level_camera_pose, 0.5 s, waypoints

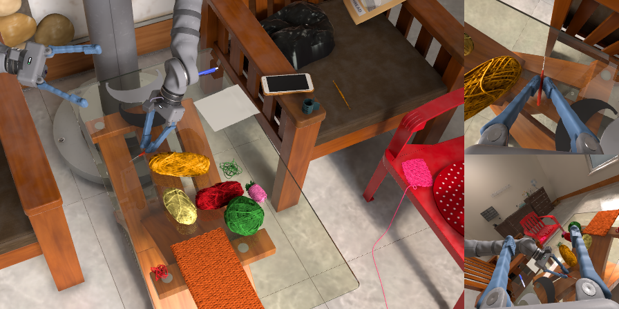R -296 1134 1091, 99 7 -15, -17 39 -91, 124. L -178 1448 1124, -38 86 -35, -67 1 74, 6. Camera 1465, 3 80 61, 100 -4 0
R426783523599507485483539409124 L456862531462586465433501574006

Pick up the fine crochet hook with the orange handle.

L456855532462586465433501574008
